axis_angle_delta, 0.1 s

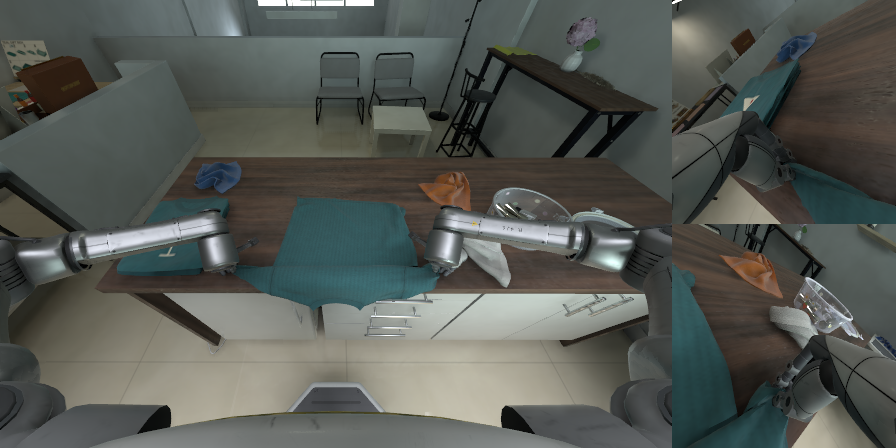R 507 -335 871, 0 0 -100, 54 -84 0, 0, tips 16 37 134, 26 52 135, 5 50 135, -11 51 132. L 506 343 870, 0 0 -100, -65 -76 0, 0, tips 17 -40 135, 26 -54 136, 7 -52 135, -11 -51 132. Base. Head 0 49. Camera 133 0 1513, 66 0 -75, 0 -100 0

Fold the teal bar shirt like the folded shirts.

right position: 0.5 0.0 -0.1; rotation: -0.92 -0.21 -0.32 0.1; gripper: 0.0; thumb: 0.5 4.0 -2.0; index: -0.8 -2.3 -1.2; middle: 0.0 -1.1 -0.6; ring: 0.0 0.1 0.0
left position: 0.5 0.0 0.0; thumb: 0.6 -4.4 -2.4; index: -0.8 2.5 -1.3; middle: -0.2 1.3 -0.7; ring: 0.0 0.0 0.0
base: 0.0 0.0 0.0
head: 0.1 0.0
